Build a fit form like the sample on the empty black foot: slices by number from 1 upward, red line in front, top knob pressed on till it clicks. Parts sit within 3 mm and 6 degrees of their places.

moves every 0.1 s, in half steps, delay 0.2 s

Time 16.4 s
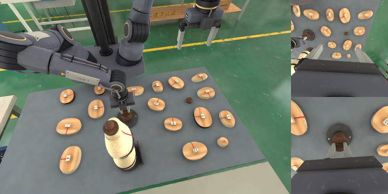C554 R470652337500600500598500519025e401557333 L545578368500600500598500518110e509512438

R498500502500500500517
hold
hold
hold
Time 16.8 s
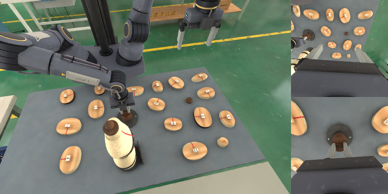C554 R470653337500600500598500519026e401557333 L545578368500600500598500518110e509512438

R498496502 L496500501500500500460
R498484502 L484508499500504500460
R494472499 L468518498500512500460
R473464491 L442534496500520500500
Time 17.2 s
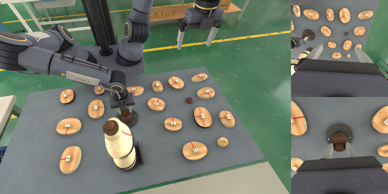C554 R470652337500600500598500519042e401557333 L544578368500600500598500518110e509512438

R449464481500500498503e443480502 L418548492500528500460
R418476469e416482502 L400560489500534500460
R394492459e404486505 L393566487498536500473
R384506455e401490509 L392568489498536500500
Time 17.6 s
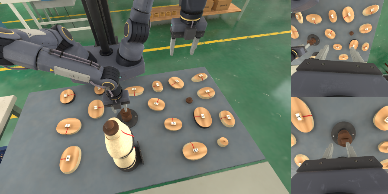C554 R463646334500600500598500519042e394553334 L531587366500600501600500501070e509513440

R382516455e405496512 L394566489500538500500
R382522455e410502515 L392568489500538502500
R382528453500502502500e416506518 L391568487500538502500
R382532455e420510518 L392568489500538502500
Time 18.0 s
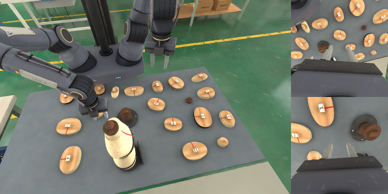C554 R438648324501600500598499519045e373550336 L509601364501600500597500474045e511513437

R382534455e426514519 L393570487500538500500
R390532456e431516520 L395568487498538500500
R395532459 L393570487498538502500
R411528466 L392570489500538502500
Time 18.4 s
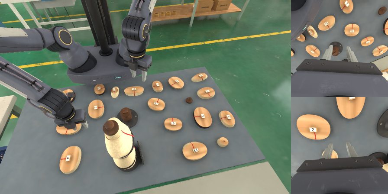C554 R414655314500600500598500518045e356552340 L486616361501600501586500449045e514513422

R430522473 L393570487500538502500
R452514481 L393570485500538502500
R471508491 L395570486498536502500
L395570486498538502500
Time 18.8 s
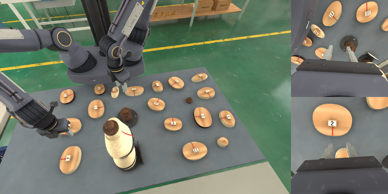C554 R397660307500600500598500518045e345555344 L464631358500600500568500427045e509517396

R496500499 L395572487498538502500
L401570487500536500500
R502498502 L403572487500536500500
L417562485498530502500
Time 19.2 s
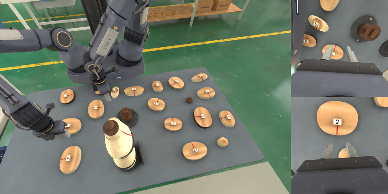C554 R394661306500600500598500518045e344556344 L442646355500600500546500411045e492527374

L435550489498524502500
L457532492498516502500
L472520495498510500500
L490508498
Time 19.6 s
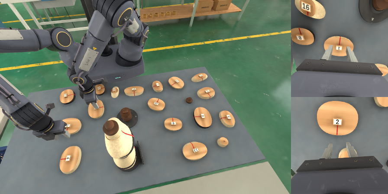C554 R394661306500600500598500518045e344556344 L425659352500600500527500404045e475538362

hold
L502500502500500502500
hold
hold
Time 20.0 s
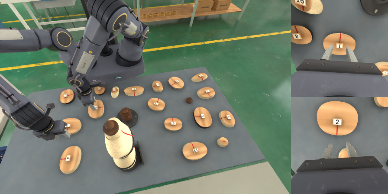C554 R394661306500600500598500518045e344556344 L423661352500600500524499403045e471541360

hold
hold
R504498503
L504496503
R504498503
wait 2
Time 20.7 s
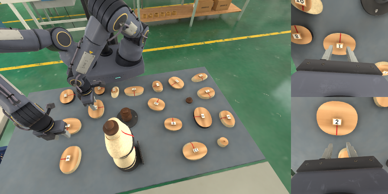C554 R394661306500600500598500518045e344556344 L423661352500600500524500403045e471541360

hold
L500508500
L498516500
L498524502
L500528502
